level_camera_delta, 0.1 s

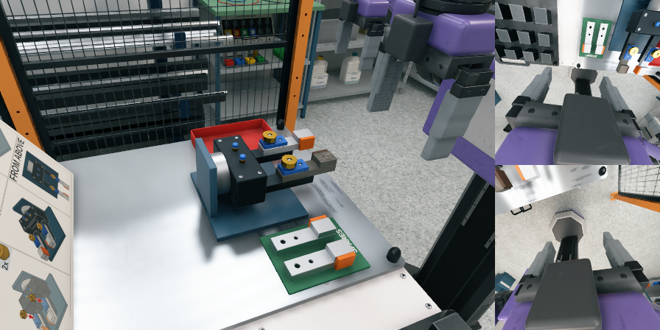R 248 268 763, 0 100 -1, -29 0 96, 94. L 190 193 343, 0 100 0, -28 0 96, 94. Base. Camera 502, 3 61 79, 100 -5 0

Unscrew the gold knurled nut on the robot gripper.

R500500497500500500500 L500501496500500500500 B522500476
